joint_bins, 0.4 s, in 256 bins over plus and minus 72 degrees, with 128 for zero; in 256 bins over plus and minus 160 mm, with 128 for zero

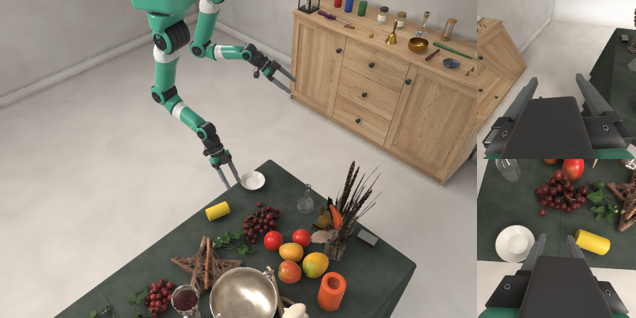R joints 18 -28 102 -9 -38 14, 230 -298 103, 54 -27 -80, -45 -89 1, 43. L joints 0 -29 129 1 -43 -1, 325 199 271, 84 -1 -54, -1 -100 0, 80. Torso joints 430. Base. Camera 664 -1202 1306, -28 63 -73, 93 36 -4

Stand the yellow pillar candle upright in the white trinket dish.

128 128 128 128 128 128 138 128 128 128 128 128 128 255 128 138 132 115
